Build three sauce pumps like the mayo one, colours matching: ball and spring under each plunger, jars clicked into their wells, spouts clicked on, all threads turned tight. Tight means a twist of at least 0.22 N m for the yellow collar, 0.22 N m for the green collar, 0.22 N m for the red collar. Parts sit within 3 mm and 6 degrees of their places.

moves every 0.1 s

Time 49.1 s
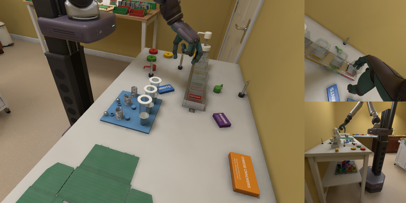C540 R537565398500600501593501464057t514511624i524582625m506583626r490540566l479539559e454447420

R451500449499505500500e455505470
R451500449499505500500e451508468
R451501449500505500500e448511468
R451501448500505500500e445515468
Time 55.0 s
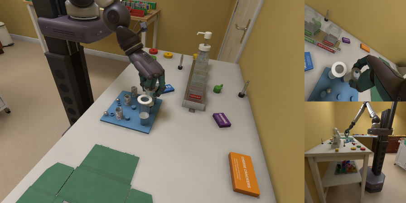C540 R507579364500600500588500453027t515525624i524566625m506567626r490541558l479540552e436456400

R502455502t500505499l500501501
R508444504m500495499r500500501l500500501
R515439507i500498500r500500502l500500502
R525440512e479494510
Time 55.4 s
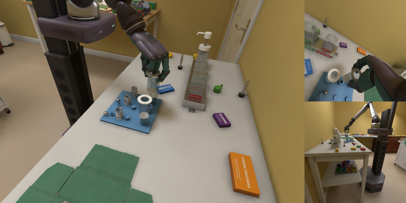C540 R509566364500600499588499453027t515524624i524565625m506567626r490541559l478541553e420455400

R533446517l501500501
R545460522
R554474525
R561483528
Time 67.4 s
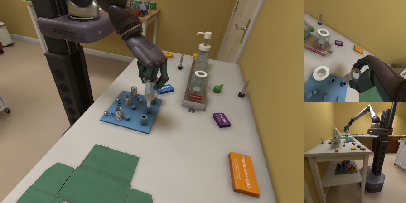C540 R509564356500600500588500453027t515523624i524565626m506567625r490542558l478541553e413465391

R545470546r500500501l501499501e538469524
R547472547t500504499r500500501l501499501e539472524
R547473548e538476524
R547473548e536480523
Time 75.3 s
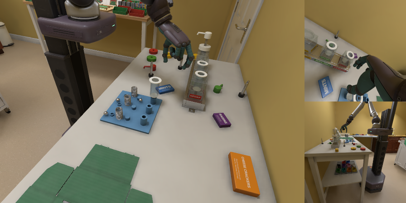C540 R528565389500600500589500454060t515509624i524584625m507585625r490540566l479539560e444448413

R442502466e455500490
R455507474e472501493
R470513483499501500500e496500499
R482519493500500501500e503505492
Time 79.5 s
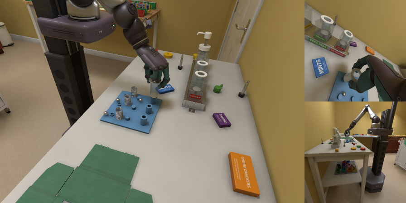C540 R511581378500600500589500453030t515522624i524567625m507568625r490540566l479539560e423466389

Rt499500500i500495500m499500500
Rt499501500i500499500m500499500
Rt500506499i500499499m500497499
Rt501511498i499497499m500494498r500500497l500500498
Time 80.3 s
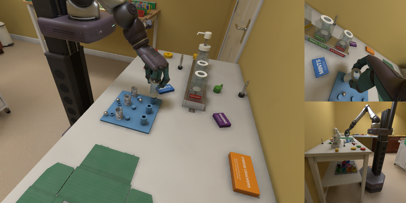C540 R511581378500600500589500453027t515524624i524565625m507567625r491540562l479539556e423466388

Rt501508499r500500497l500500498
Rr499500497l500500498
R499498501
R499490501t500506499i500497499m499496499r500501498l500501498
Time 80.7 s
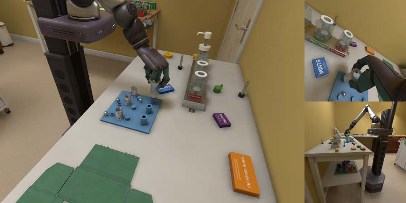C540 R511581378500600500589500453027t515524624i524565625m507567625r490540559l479540554e423466388

R499479501t500505499
R502466504r500502500l500501500
R508455509t500504499m500496499r500501501l500500501e515456548
R520454521r500500502e515465542
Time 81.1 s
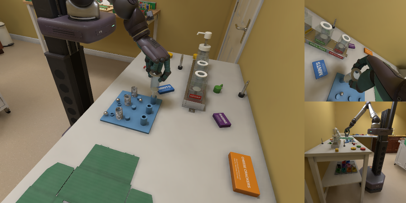C540 R512572379500600500589500453027t515524624i524565625m506567626r490542558l478541553e426456398

R534458533501500500500i499498500l500500501e519474534
R543465542m500497499e524483525
R548468547e526488519
R549469549e526493514
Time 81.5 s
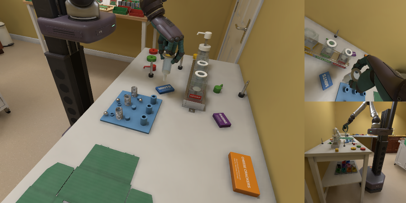C540 R524560391500600500589500454028t515523624i523565626m506567626r490541560l478541554e432449408

R550469549e526496510
R550469549e527499508
R550470549e530501506
R550473549e534504505
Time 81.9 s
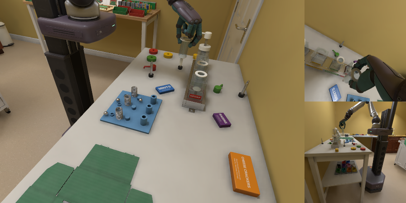C540 R540550407500600500589501453028t515523624i523565626m506567626r490541560l478541554e441448412

R551477550e539507504
R552485551e546511504
R552493551e551515504
R548504547e552518505
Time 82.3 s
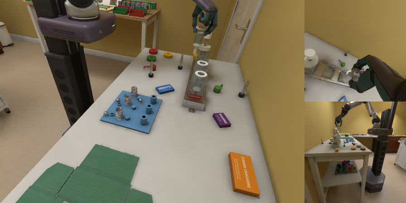C540 R556544424499600501589501453028t515523624i523565626m506567626r490541560l478541554e455451413

R541513540e549520505
R527523527e540519504
R514530514e529516501
R504528505e519512499
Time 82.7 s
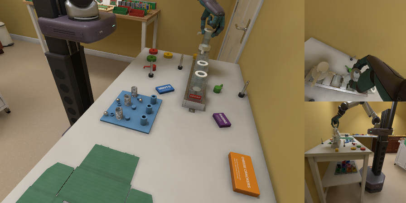C540 R567550435499600500588501453028t515523624i523565626m506567626r490541560l478541554e468457415

R500521501e512508499
R499512500e507505499
Re504503500
hold
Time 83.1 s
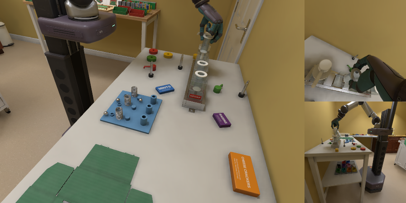C540 R567556435500600500589501453028t515523624i523565626m506567626r490541560l478541554e471459415

R498500500
hold
hold
R499501499499501498500t500506499i500496499m500496499l501499501
R500504499498501496500t500510498i500494498m500494498r499500499l501500500
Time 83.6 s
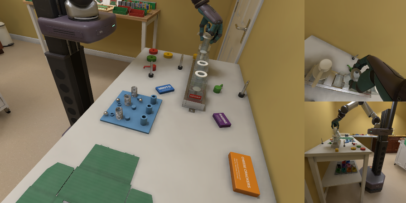C540 R567556435500600500589500453028t515523624i523565626m506567626r490541560l478541554e471459415

R500508499t500512498r499501498l500501498
R500512500m500493498r500501497l500501498
R499519500t501508499i499496499m500495498l500501498
R498525500r500501498e513512495
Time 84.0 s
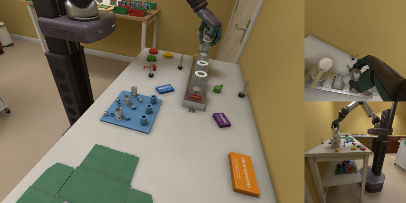C540 R568560435503600499588497453026t515524624i524564625m506567626r490542557l478541552e473460416

R498527500
R498526499
R499520500
R499514500
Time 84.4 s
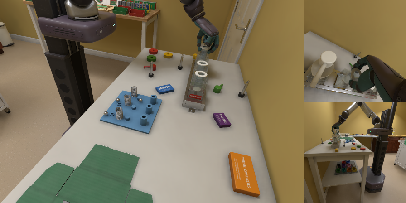C540 R567569435503600499588497453027t515524624i524564625m506566626r490543556l478542552e477463415

hold
hold
hold
hold
Rt500505499i500498499m500497499
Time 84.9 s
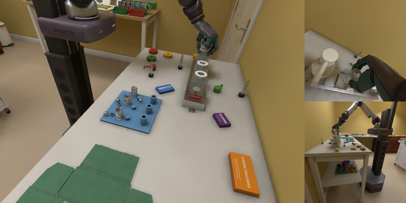C540 R567570435503600499588497453027t515524624i524564625m506566625r490543556l478542552e478464415

Rt500501500i500499500m500500501
Rt500498500i500502500m500502500
Rt500496500i500504500m500505500
Rt500496500i500505500m500505500
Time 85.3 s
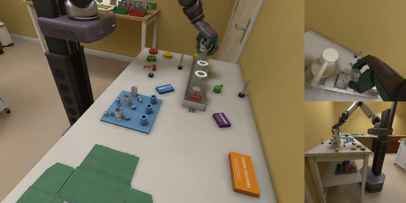C540 R567570435503600499588497453032t515521624i524566625m506569625r490543556l478542552e478464415

hold
Rm500503501
Rm500503501
Rm500504501
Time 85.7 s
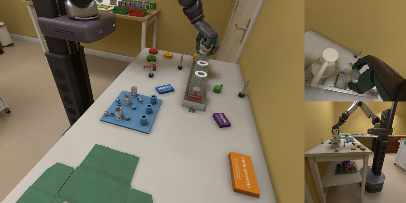C540 R567570435503600499588497453037t515518625i524570625m506570625r490543556l478542552e478464415

hold
Rm500504501
hold
hold
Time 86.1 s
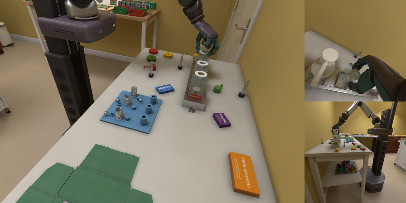C540 R567570435503600499588497453038t515518625i524570625m506572625r490543556l478542552e478464415

R499502500t500489500i500514500m500517500r500499502l500500502
R499503500m500513500r500497504l501498505
Rt500492500m500508499r500498506l500499504
R499501500t500498500i500504500r500499503
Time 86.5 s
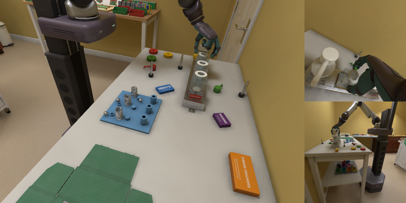C540 R567571435503600499588497453061t515508625i524583625m506585625r490540561l478540556e478465415

Rt500501500m500499500r500500502l500500502
Rr500500502
hold
Rr500500502l500500501
Rr500500502l500500501
Rr500500502
R498499499
Rr500500501l501499501
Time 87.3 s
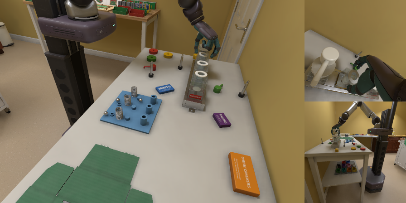C540 R567572435503600499588497453060t515509625i524584626m506585625r490540565l478540558e479465415

hold
hold
hold
R499494500
R499489500
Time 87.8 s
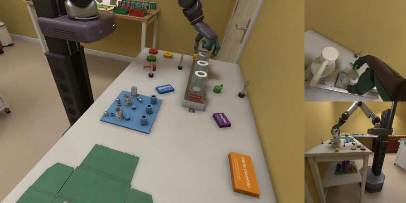C540 R567571435503600499588497453060t515509625i524584626m506585625r490540566l479539559e478465415

R499485500
R499485500
R499489500
hold
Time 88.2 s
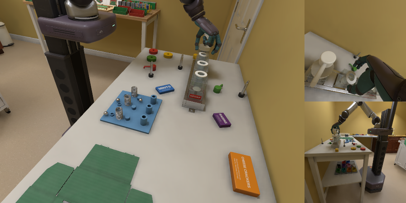C540 R567567435503600499588497453060t515509625i524584626m506585625r490540566l479539559e476462415

hold
hold
hold
R493497496500503500500t500511500i500488500m500488500
R486494492500508500500
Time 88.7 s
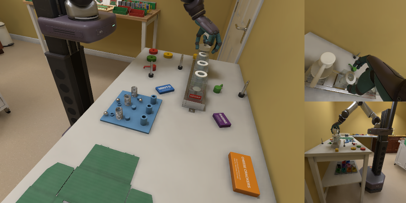C540 R567566435503600499588497452056t515511625i524582626m506582626r490540566l479539559e476462416

R472494483501517500500t500511500i500488500m500488500
R459495477501526500500t500510500i500494500e482485505
R447497469501533500500t500503500i500494500m500494500
R440498466501537500500t500504500
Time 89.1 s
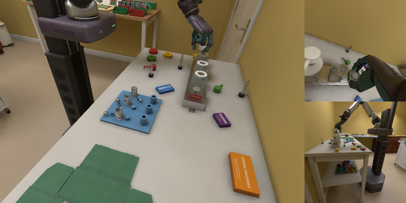C540 R557565428503600499574497433030t515524625i524569626m506570626r490540566l479539559e470457417

R437502463501540501500t500504499i499496499m500496499
R436506463501541501500t501517496i499492498m500492497r500500498l500500498
R436510463501541501500t500501500i500501500m500499500r500500501l500500501e487493501
R436513463501540501500m500502501r500500501l500500501e489496498
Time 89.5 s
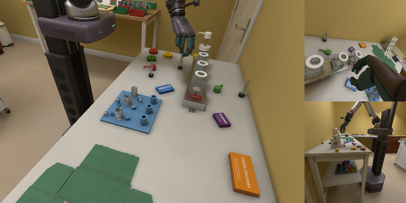C540 R537566415502600500538499407014t516534623i523562624m506563624r490540565l479539558e464452419

R436515463500540501500i500504501r500500501e491498494
R436515463500540501500e492500493
R437516464500540501500t500499500e492501491
R437516464501540501500e492503489
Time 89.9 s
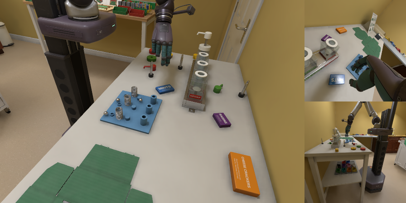C540 R517571402502600499494499400025t515527625i523567625m506567625r490540566l479539560e461452417

R437516464501540501500e491504486
R437515464500540501500e490505484
R436516464500540501500e489506482
R437516464500540501500e488508481
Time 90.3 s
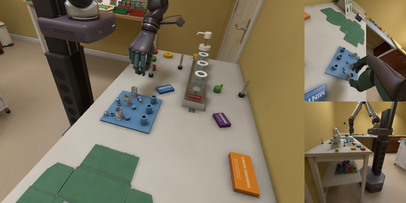C540 R498577390501600500451500413025t515527624i523567625m506567625r490540566l479539560e458453412

R439515465500539501500e487509479
R443515467500537501500
R455519475500528501500
R469522484500519500500
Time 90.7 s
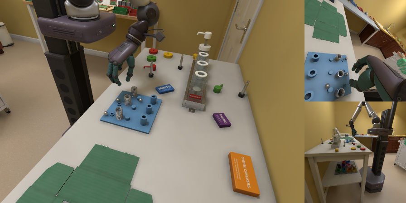C540 R480582378500600500420500440025t515527624i523567625m506567625r490540566l479539560e454456406

R483521492500510500500
R492516497
R497510499
hold
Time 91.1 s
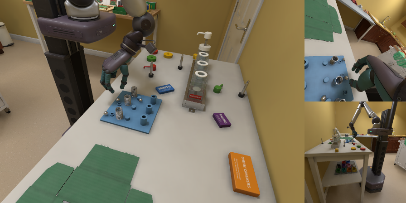C540 R476588376500600500415500447025t515527624i523567625m506567625r490540566l479539560e456460402

hold
R499500501
hold
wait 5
R499508502
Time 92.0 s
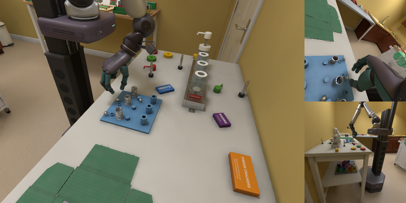C540 R476588376500600500415500447025t515527624i523567625m506567625r490540566l479539560e456460401

R498517502e506513490
R498527502e511520485
R499531501e513524483
R499528501
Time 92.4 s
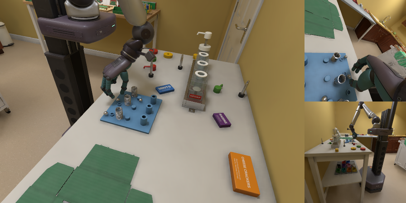C540 R476596376500600500415500447025t515527624i523567625m506567625r490540566l479539560e459465398

R499520501
R499511501
hold
hold
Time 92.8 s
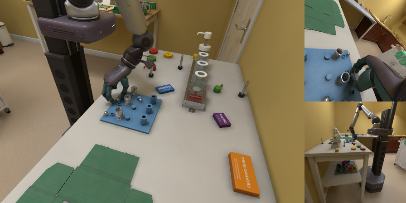C540 R476601376500600500415500447025t515527624i523567625m506567625r490540566l479539560e462469395

hold
hold
Rt500505500i500495500m500495500
hold
Rt500505500i500495500m500495500
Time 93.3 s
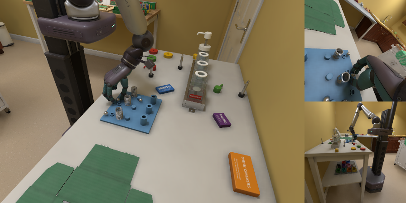C540 R476601376500600500415500447017t515531624i523562625m506563625r490540566l479539560e462469395

Rt500505500i500495500m500495500
Rt500504500i500495500m500495500
Rt500504500i500494500m500494500
R499500500t500499500i500500499m500494500
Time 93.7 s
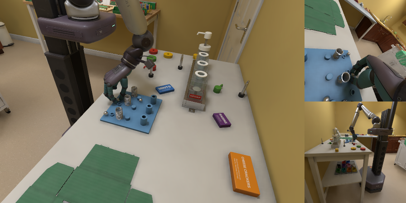C540 R476601376500600500415500447010t515533625i524559626m506557626r490540566l479539560e462469396

Ri500500499m500494499
Rt501503499i500497499m500499499
Rt501510498i499494499m500499499r500500498l500500499
R500495501t500509498m500501499r500500497l500500497
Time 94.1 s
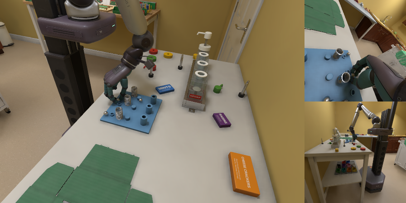C540 R476601376500600500415500447008t515533625i524558626m506555625r490540565l478539559e462469395

R500486502t500507498r500500497
R505474504500496500500m500499500r500500497l501500497
R514461509500491500500t502506499m500498500l501501498e489472522
R527458517500483500500r500501498e493471526
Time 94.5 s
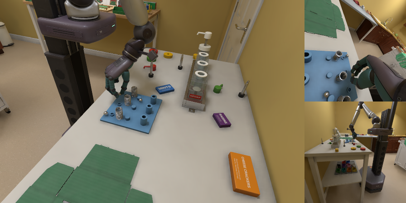C540 R477594377500600500417500444008t514534624i524559626m506556625r490540562l479540556e460464399

R541464525500475500500e501476527
R551472531500469500500e509483526
R557477535500466500500e513488524
R559479536500465500500e513491522
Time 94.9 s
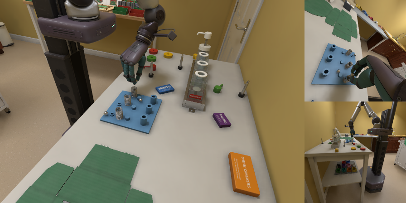C540 R494583388500600500442500419008t514534625i524558626m506555625r490541561l479540555e461458408

R559480536500464500500e513492520
R559480536500464499500e511493518
R559480536500464499500e510494516
R559480536500464499500r500501499l500500499e509496514
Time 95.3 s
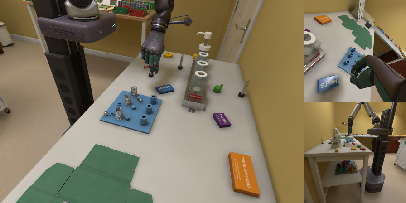C540 R513577400500600500478500402008t514534625i524558626m506555625r490541561l479540555e464455414

R559480536500464500500t502507498e509498512
R559480536500464500500e509499510
R559480536500464500500i499494498e508500508
R559480535500464499500e508501506
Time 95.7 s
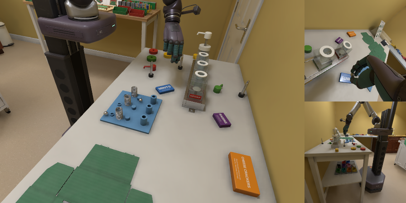C540 R530571411499600500514500401008t515534625i524559626m506555625r490542560l479540555e467455418

R559480535500464499500r499500499l500500499e509503503
R559482536500464499500e511506501
R559485536500464499500e514510498
R559488536500464499500r500500499
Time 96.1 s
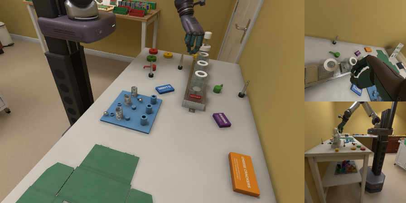C540 R551565425499600500556500417008t515534625i524558626m506555625r490542560l478540554e471457418

R558491534501464499500
R549497529500469499500
R535508521500478499500
R520514513500487499500
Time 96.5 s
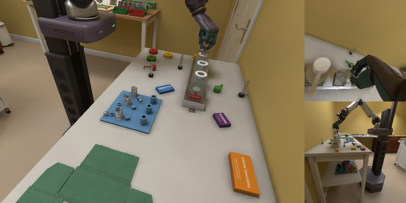C540 R566565435500600499579500439008t515534625i524558626m506555625r490541559l478540554e477462417

R509516506
R503511502
hold
hold
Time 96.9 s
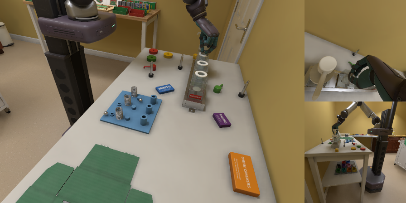C540 R568569436500600500581500442008t515534625i524558626m506555625r490541559l478540554e480465417

hold
R499500500
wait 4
R498499499
hold
hold
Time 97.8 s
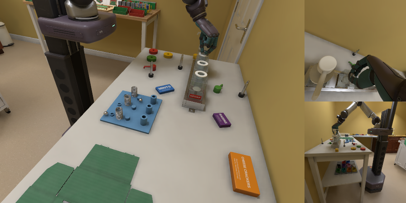C540 R568569436500600500581500442008t515534625i524558626m506555625r490541559l478540554e480465417

R498499497
R498499496
R498499496
hold
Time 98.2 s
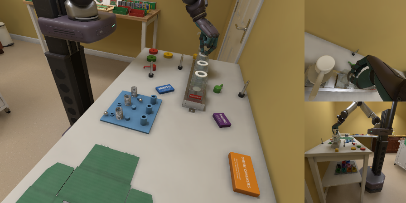C540 R568569435500600500581500442008t515534625i524558626m506555625r490541559l478540554e480465417

hold
hold
Rt502505499i499495499m500499500
Rt501502500i500498500m500499500
Rt500499500i500501500m500501500
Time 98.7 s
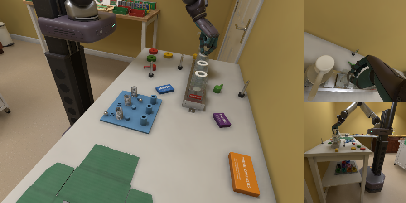C540 R568569434500600500581500442009t515533625i525559626m506555626r490541559l478540554e479464417

Rt500497500i500503500m500504500
Rt500495500i500505500m500506500
Rt500492499i499509499m500511500r500500502l500500502
Rt500495499i499506499r500500503l500500503
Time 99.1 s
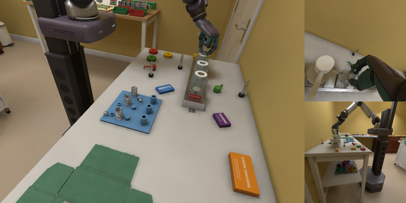C540 R568569434500600500581500442023t515527625i524566626m506564626r490541560l478540555e479464417

Rt500498499r500500504l500500503
hold
Rr500500502l500500502
R498498499r500500502
R497492498t500501500e495498496
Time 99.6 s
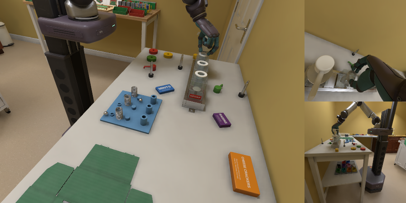C540 R568569434500600500581500442026t515526624i524567625m507567626r490541564l478540558e479464417

R492485495500501500500
R480483486500505500500r500499501l501499501
R466487476500508500500
R453493467500512500500r500499501
